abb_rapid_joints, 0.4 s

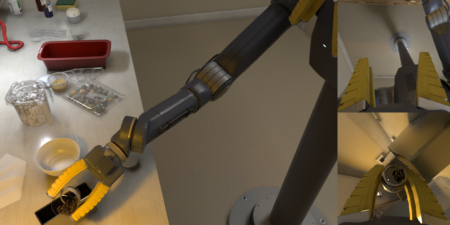R joints 56 -6 -30 48 20 -27 -25, 943 62 122, 90 39 -22, -43 65 -63, 52. L joints 125 31 -78 120 -91 122 -131, 351 102 431, 0 0 -100, -8 -100 0, 110. Camera 883 523 789, -30 -66 -69, -91 41 0
T_ROB_R: MoveAbsJ [55.9,-6.4,-29.9,48.0,19.7,-27.0,-24.8], vmax, fine, tool0;
T_ROB_R: g_MoveTo 51.6;
T_ROB_L: MoveAbsJ [124.8,31.1,-77.8,120.5,-90.7,122.2,-130.9], vmax, fine, tool0;
T_ROB_L: g_MoveTo 110.1;

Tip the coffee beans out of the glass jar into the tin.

T_ROB_R: MoveAbsJ [54.7,-4.5,-30.8,48.6,26.5,-20.0,-25.0], vmax, fine, tool0;
T_ROB_R: g_MoveTo 41.9;
